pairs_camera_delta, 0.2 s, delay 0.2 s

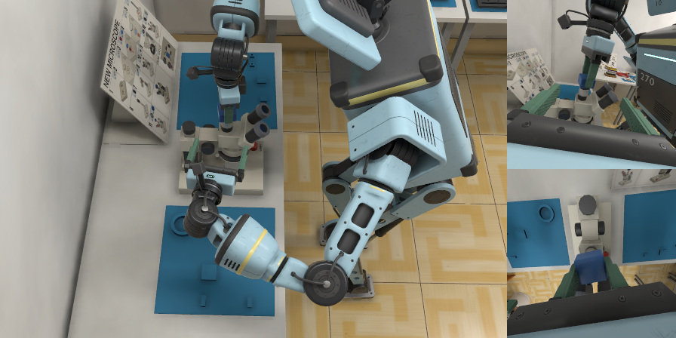R -68 -151 1654, -4 55 83, -14 -83 54, 46. L -80 -51 1560, 18 -78 60, 98 16 -9, 110. Base. Camera 1585, 1 -55 -84

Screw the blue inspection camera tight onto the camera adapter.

R: rotation rx=-2.2 ry=+26.0 rz=+39.7 grip=-3 | L: position x=+0 y=+0 z=+0
